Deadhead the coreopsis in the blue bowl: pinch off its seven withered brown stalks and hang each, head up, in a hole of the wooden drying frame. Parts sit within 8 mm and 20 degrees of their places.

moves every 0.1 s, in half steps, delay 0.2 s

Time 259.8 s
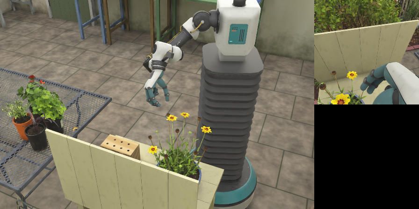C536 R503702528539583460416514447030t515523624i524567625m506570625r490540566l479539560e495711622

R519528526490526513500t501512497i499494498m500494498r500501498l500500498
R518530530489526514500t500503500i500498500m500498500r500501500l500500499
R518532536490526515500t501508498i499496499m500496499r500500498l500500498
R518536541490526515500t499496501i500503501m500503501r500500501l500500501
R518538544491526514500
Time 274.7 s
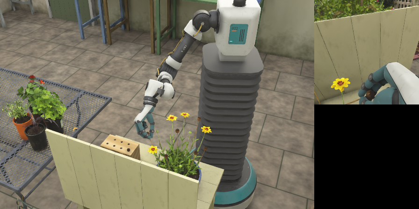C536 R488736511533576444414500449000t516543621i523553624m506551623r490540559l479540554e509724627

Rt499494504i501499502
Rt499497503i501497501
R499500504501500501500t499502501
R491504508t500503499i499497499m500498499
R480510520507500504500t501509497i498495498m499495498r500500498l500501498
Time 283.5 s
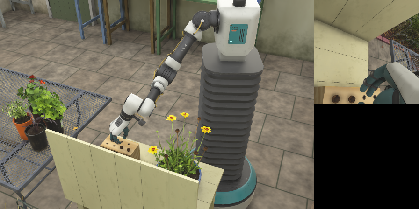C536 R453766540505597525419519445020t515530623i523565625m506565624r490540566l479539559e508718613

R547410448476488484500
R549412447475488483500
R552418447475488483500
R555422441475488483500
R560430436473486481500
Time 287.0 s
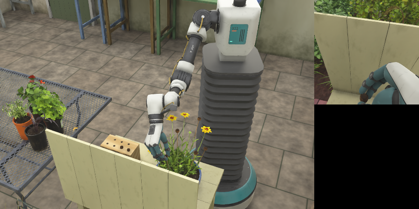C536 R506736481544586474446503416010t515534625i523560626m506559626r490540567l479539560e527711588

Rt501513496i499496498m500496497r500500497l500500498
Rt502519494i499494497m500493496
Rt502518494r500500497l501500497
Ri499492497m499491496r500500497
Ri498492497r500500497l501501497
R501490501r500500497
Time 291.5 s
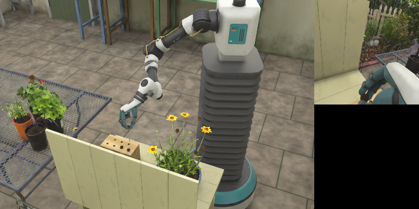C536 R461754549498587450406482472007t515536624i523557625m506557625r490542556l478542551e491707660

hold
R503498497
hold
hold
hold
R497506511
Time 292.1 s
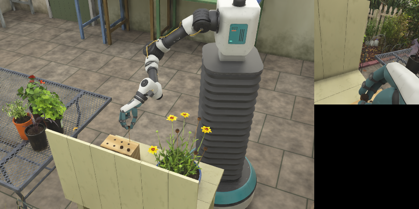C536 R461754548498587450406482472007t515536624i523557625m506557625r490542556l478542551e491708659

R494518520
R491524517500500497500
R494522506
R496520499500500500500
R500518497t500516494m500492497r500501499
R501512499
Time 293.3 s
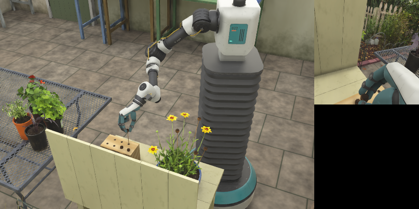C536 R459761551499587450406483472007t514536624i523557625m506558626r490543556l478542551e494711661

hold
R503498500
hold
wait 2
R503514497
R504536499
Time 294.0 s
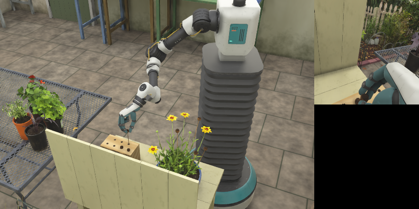C536 R459762551499587450406483472007t514536624i523557625m506558626r490543556l478542551e495712661

R503558500
R501570499t502516495m500491496
R501568499
R503556500t501512496i499494498m500493497
R503530500t500504498i500498499m499498499
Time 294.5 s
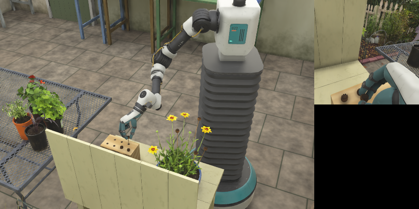C536 R459775551499587451406483472007t515536624i523557625m507558626r490543556l478542551e503720658

R503512500t499499500i500501500m499501500
Rt500497500i500504500m500504500
Rt500497500i500504500m500504500
Rm500503500
Ri500502500m500503500r500499502l500499501
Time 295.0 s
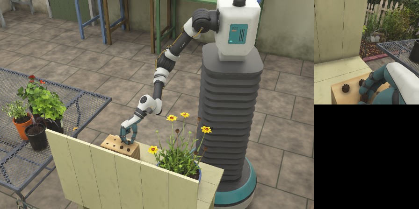C536 R459781551499587450406483472012t515533624i524560625m506560626r490543556l478542551e508724656

Rt500499500r500498506l500499503
Rm500501500r500499505l501497504
Ri500501500r500499503l501498505
Rr500500502l500500503
Rt500497500i500503500m500502499r500500502l500500503
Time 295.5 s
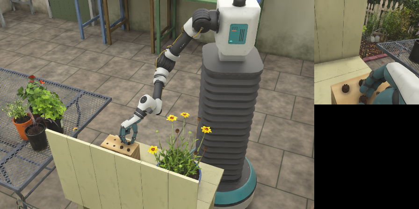C536 R459781551499587450406483472017t515531624i524563625m506564626r490541561l479539555e508724656

R501486499r500500502
R501470499m500502500r500500502
R504444493500496500500r500500502l500500502
R507424485500490500500
R516410468500484500500r500500502
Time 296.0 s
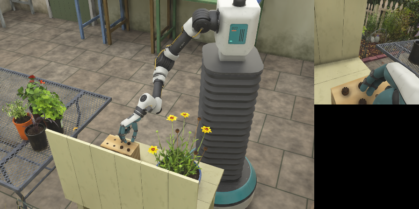C536 R459778551499587450406483472022t514528624i524566625m506566625r490541564l478539558e506723657

R523404452500480497500r500499501
R526404441500476497500
R528406437500474497500
R529408435499472499500
R531410434499470499500
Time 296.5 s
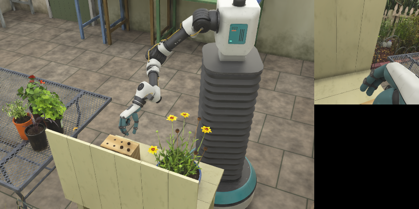C536 R464755541508587451411484457023t514528624i524566625m506566625r490540566l478539560e495713656

R535412435500470497500
R539412437500468497500
R545412440499468499500
R550414440499468499500
R560420444500468497500
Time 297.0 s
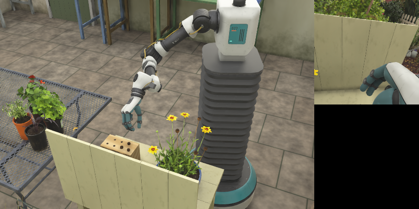C536 R473733524523586455426485435023t514528624i524566625m506566625r490540566l478539560e489707644

R569424447500468497500
R576430454499470499500
R584434460499472499500
R591440464499474499500
R592446466500476497500
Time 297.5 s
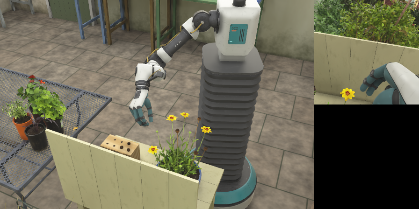C536 R489714511536585462446486417023t514528624i524566625m506566625r490540566l478539560e493710626

R588466467500480497500
R581486469500482500500
R557510478500488500500
R530520488
R510518499
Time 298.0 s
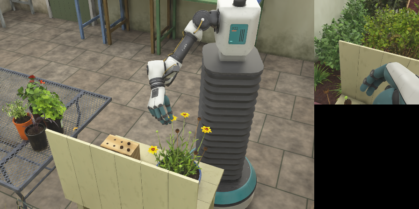C536 R511706503544585470462487408023t514528624i524566625m506566625r490540566l478539560e509715607

R503506503
hold
hold
hold
hold
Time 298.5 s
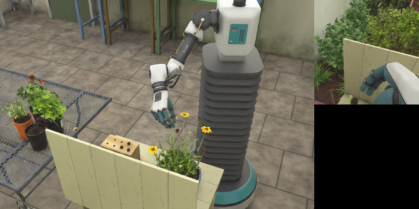C536 R513710502544585470463487408023t514528624i524566625m506566625r490540566l478539560e513717605

hold
R501496504
hold
R503496503500498500500
hold
hold
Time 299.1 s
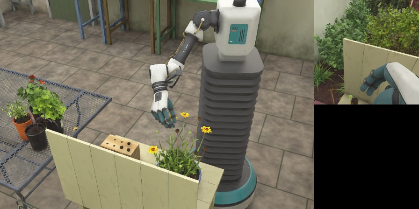C536 R513710502544585470463487408023t514528624i524566625m506566625r490540566l478539560e512717606

R503496503
R504500501
R513514496
R520526492
R523532489
R519528490
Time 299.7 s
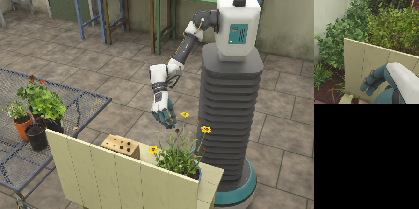C536 R514711502544585470464487408023t514528624i524566625m506566625r490540566l478539560e513718605

R511518494
R507508499
hold
R503498503
Rt501503500i500497500m500497500
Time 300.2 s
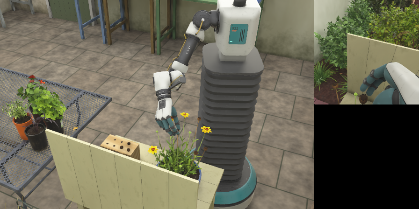C536 R517717499545585471464487408023t514528624i524566625m506566625r490540566l478539560e519721605

Rt501504500i500496500m500495500
Ri500496500m500495500
Rt500503500i500496500m500495500
Rt500503500i500496500m500495500
Rt500503500i500496500m500495500
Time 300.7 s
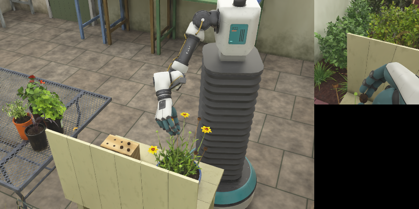C536 R518718499544585471464487408015t515531624i524562625m506562625r490540566l478539560e519721605

Rt500499500i500495500m500495500
Rt500502499i500499499m500499499
Rt501510497i499497499m500497498r500500498l501500498
Rt501517495i498496498m500495497r500500497
Rt502517495i498494498m500493497l501501497
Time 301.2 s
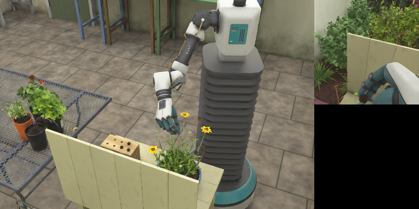C536 R518717499544585470464487408010t515531624i524557625m506556626r490540566l478539560e519721605

R504494501i499492497m499492496r500500497
R504492501r500500497l501500497
R503490500r500500497l500500498
R501488501r500500497l500500498
R501488501500500500500r500500497l500500498
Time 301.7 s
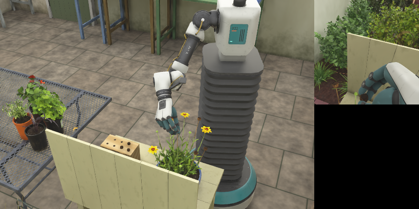C536 R518717499544585471464487408007t515535624i524558625m506557625r490540561l479540555e519721605

R503490503
R503494503t501515495r499501498l500501498
hold
hold
R499484501r500502499l500501499
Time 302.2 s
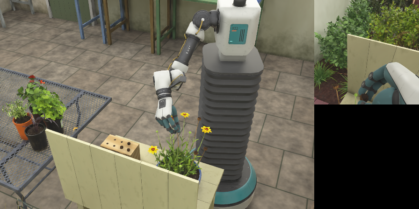C536 R518716499545585471464487408007t516535624i524557625m506557625r490541557l479541552e519720604

R491472503500502500500
R463474508500508500500
R433488518501514501500
R408502526501520501500
R399512528500524503500
R398520530500528503500
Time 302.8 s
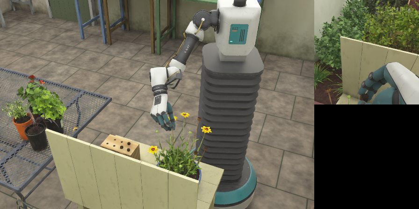C536 R510713500543585469459488409007t516535624i524557625m506557625r490542556l478542551e513717605

R401522533500532503500
R406528538500534503500
R410536546500534503500
R417542550500534503500
R423546556501536504500
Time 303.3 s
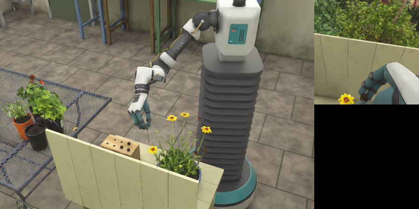C536 R483718508532586460438487423007t516535624i524557625m506557625r490542556l478542551e498713620

R428554561501536504500
R436556563501536504500t500515495
R440560567501534504500
R444560569500532503500
R445562570500530503500
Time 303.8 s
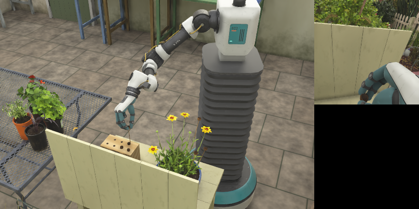C536 R463732522516587453418486445007t516535624i524557625m506557625r490542556l478542551e490709637

R447562569500528503500
R451560564501524501500
R458550555501520501500
R467536541501514501500
R480524528
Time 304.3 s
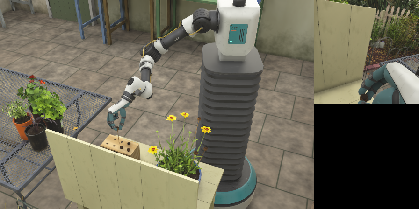C536 R448748539502587451407484468007t515535624i524557625m506557625r490542556l478542551e488705650

R491510514
hold
hold
hold
hold
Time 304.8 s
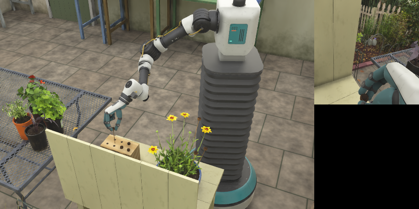C536 R442754546498587451405483473007t515535624i524557625m506557625r490542556l478542551e487704654

hold
R503498497
hold
hold
R501496499
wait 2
R497508511497500500500
R493518521
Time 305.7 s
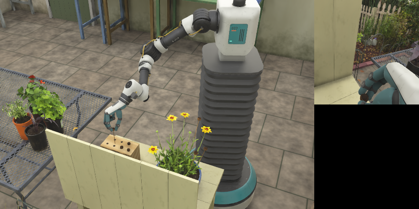C536 R442754545498587451405483473007t515535624i524557625m506557625r490542556l478542551e488705653

R491524520
R494522506499500499500
R497522500
R499518499
R501510499
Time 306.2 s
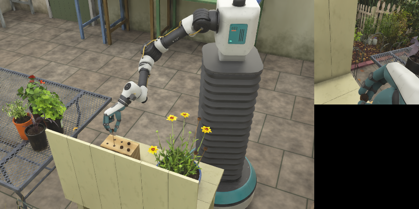C536 R440760548499587450405484474007t515535624i524557625m506557625r490542556l478542551e489706655

hold
hold
hold
hold
R501500499
R501502499
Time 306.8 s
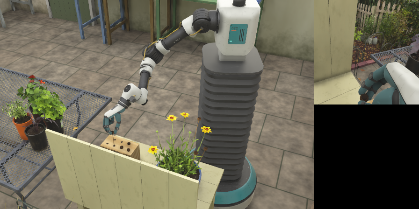C536 R440762548499587450405484474007t515535624i524557625m506557625r490542556l478542551e491709654

R503502500
hold
hold
hold
R503514500
R503534500t499515494m500493497
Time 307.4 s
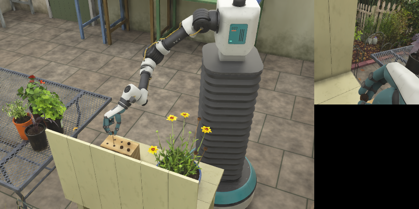C536 R440763548499587450405484474007t515535624i524557625m506557625r490542556l478542551e491709653

R503558500
R501570499
R503568500
R503554500t500512496i498495498m500494497
R503528500t500504499i499498499m500498499
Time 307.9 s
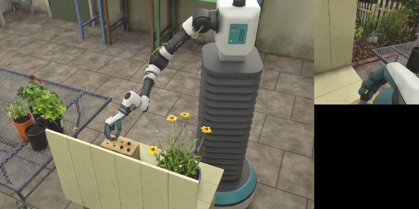C536 R440776548499587450405484474007t514535623i524557625m506557625r490542556l478542551e498717650

R501512501t500499500i500501500m500501500
Rt500497500i501503500m500503500
Rt500497500i501503500m500503500
R503496500
Rt500499500i500502500m500503500r500499502l500499501
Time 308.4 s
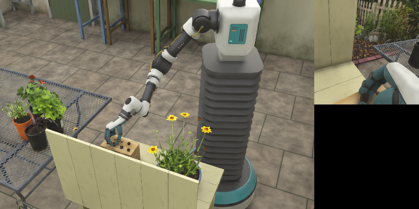C536 R440782548499587450405484473012t514533624i524559625m506559625r490542556l478542551e502721646

Ri499502500r500499504l501497503
Rr500497505l501498505
Rt501499501i500501501r500499506
hold
R503496500t501497500i500503500m500503500r500501503l500500502
